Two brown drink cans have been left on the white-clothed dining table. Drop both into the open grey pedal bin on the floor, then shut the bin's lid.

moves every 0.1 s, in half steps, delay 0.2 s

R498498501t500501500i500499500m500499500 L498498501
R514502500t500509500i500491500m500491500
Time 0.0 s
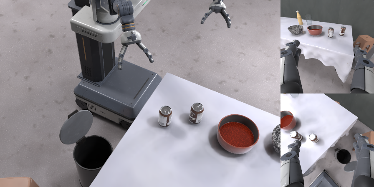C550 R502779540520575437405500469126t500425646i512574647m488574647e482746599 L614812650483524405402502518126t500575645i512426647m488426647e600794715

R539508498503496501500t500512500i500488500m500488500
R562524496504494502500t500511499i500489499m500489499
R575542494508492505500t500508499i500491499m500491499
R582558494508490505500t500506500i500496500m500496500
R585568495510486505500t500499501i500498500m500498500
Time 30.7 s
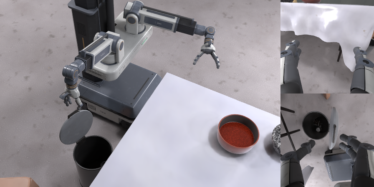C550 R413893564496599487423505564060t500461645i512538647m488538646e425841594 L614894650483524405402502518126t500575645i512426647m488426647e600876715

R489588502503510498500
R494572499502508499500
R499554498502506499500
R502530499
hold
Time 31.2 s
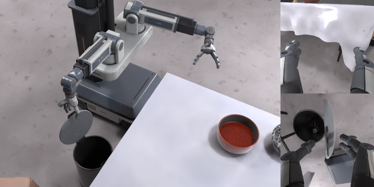C550 R410913565496599490429505570060t500461645i512538647m488538646e423856593 L614894650483524405402502518126t500575645i512426647m488426647e600876715

hold
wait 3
R498496501
hold
hold
hold
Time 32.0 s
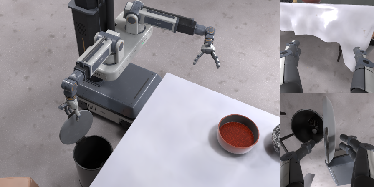C550 R410915565497599490429505570060t500461645i512538647m488538646e423857593 L614894650483524405402502518126t500575645i512426647m488426647e600876715

R510498493501494504500t500496500i500503500m500504500
R519498485502486511500i500504500
R531500478504478514500t500495500i500505500m500505500
R536504474505474516500m500504500
R545508471506470517500t500496500i500504500m500504500
R549512468506468520500t500496500i500504500m500504500
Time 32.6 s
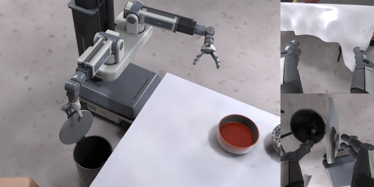C550 R415915562491599491422498562068t500457645i512542647m488542646e430858589 L614894650483524405402502518126t500575645i512426647m488426647e600876715

R553518468506466520500t500495500i500505500m500505500
R554522469506466520500i500504500
R554526472506466520500t500496500i500505500m500504500
R552530473506466520500t500496500i500504500m500503500
R551534476505466518500t500495500i500505500m500504500
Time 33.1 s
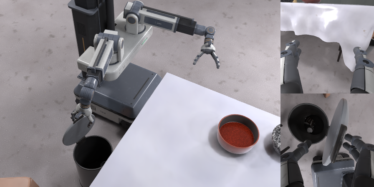C550 R427919554475597492410480538081t500451645i512550646m488548646e447863583 L614894650483524405402502518126t500575645i512426647m488426647e600876715

R551540476506466517500
R549546480508468519500t500495500i500505500m500505500
R548550483506468520500t500497500i500502500
R543554486506466520500t500495500i500503500m500506500
R538558489506466520500t500497500i500500501m500503500
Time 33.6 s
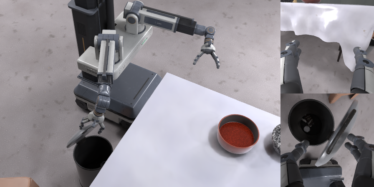C550 R439929548462592489408463510094t500445645i512557646m488554647e463874579 L614894650483524405402502518126t500575645i512426647m488426647e600876715

R533562493505466518500t500494500i500504500m500506500
R530562495505468518500t500497500i500501500m500503500
R523560499506470517500t500495500i500504500m500505500
R518558502505474516500t500497500m500503500
R516558506504476514500
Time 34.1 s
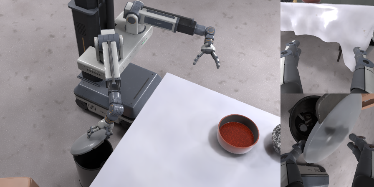C550 R448945545451585481417447482105t500438645i512560647m488560647e474889581 L614894650483524405402502518126t500575645i512426647m488426647e600876715

R517556508503478512500t500499500
R520552513503484508500
R524544515501490504500
R527534516501496502500
R528526513t500501501
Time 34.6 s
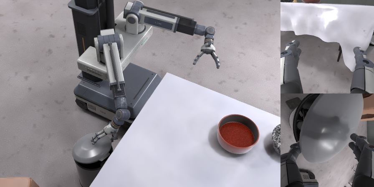C550 R453960547446580474428440466112t500434645i512563647m488563647e480902586 L614894650483524405402502518126t500575645i512426647m488426647e600876715

R524518511t500502501
R518512510
R510506505t500501500
hold
hold
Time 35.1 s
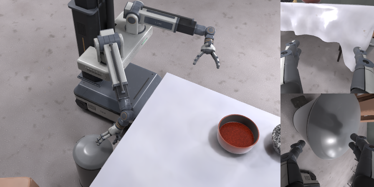C550 R458965549446580474428440465110t500436646i512563647m488563647e484906587 L614894650483524405402502518126t500575645i512426647m488426647e600876715

hold
R501478502499498496500
R503456501500496488500
R502434496500496481500
R501422490500494478500
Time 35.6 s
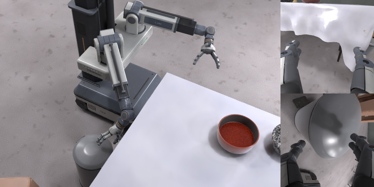C550 R459960549450582473426443464110t500436646i512563647m488563647e483902588 L614894650483524405402502518126t500575645i512426647m488426647e600876715

R497412478499492477500
R498410468498492475500
R496416464498492475500
R496426469500492478500
R496442476501494483500
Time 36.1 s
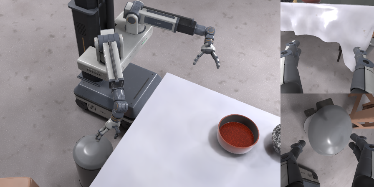C550 R459941544468590470419458460110t500436646i512563647m488563647e474882586 L614894650483524405402502518126t500575645i512426647m488426647e600876715

R499456479500496488500
R498474489500498493500
R499488496
hold
hold
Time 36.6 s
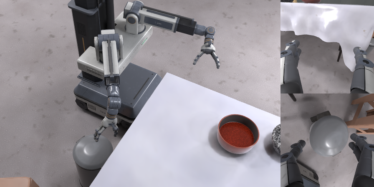C550 R459932540478593470416466457110t500436646i512563647m488563647e469874583 L614894650483524405402502518126t500575645i512426647m488426647e600876715

hold
hold
hold
hold
hold
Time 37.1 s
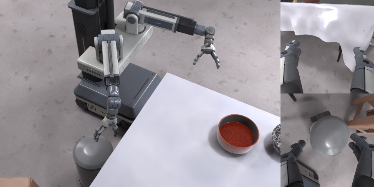C550 R459932540478593470417466457110t500436646i512563647m488563647e469874583 L614894650483524405402502518126t500575645i512426647m488426647e600876715

hold
hold
hold
hold
hold
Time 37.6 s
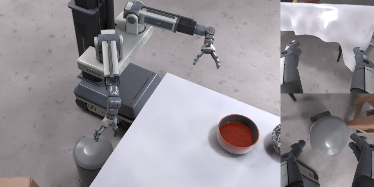C550 R459932540478593470417466457110t500436646i512563647m488563647e469874583 L614894650483524405402502518126t500575645i512426647m488426647e600876715

done
